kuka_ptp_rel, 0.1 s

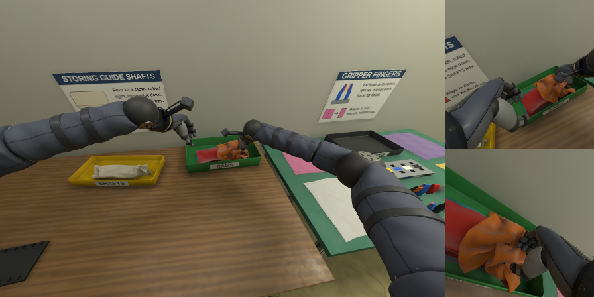R joints 82 26 -86 73 49 -63 58, 718 -131 913, 7 0 -100, 100 -4 7, 34, tips 15 22 124, 21 71 125, 4 72 125, -12 71 122, -28 74 110. L joints 100 43 -89 108 63 -62 79, 595 85 1072, 13 -34 -93, -99 -1 -14, 34, tips 15 -22 124, 21 -71 125, 4 -71 125, -12 -72 122, -28 -74 109. Torso joints 655. Base. Head -3 38. Camera 137 -4 1379, 79 -4 -61, -5 -100 0

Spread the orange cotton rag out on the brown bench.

R: PTP_REL {A1 -0.49, A2 -0.15, A3 -0.07, A4 -0.36, A5 -0.39, A6 0.46, A7 0.11}
R: GRIP(34.2)
L: GRIP(33.8)
